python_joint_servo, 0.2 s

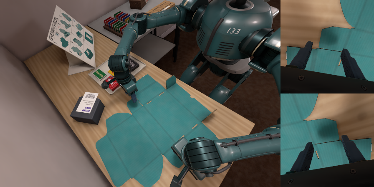R joints 97 15 -91 60 -81 90 -135, 577 -76 71, 0 8 -100, 1 -100 -8, 59. L joints 92 39 -82 65 92 -97 27, 577 277 69, -1 -8 -100, 0 -100 8, 60. Torso joints 246. Base. Camera 690 275 617, -24 -50 -83, -81 58 -12
right.servo_j([1.693, 0.265, -1.596, 1.049, -1.411, 1.578, -2.363])
right.gripper.move(0.059)
left.servo_j([1.604, 0.677, -1.435, 1.137, 1.607, -1.693, 0.467])
left.gripper.move(0.060)
torso.move(0.246)
base.move(0.000, 0.000, 0.000)

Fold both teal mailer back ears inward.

right.servo_j([1.693, 0.270, -1.596, 1.058, -1.414, 1.573, -2.358])
left.servo_j([1.603, 0.680, -1.435, 1.139, 1.604, -1.689, 0.467])
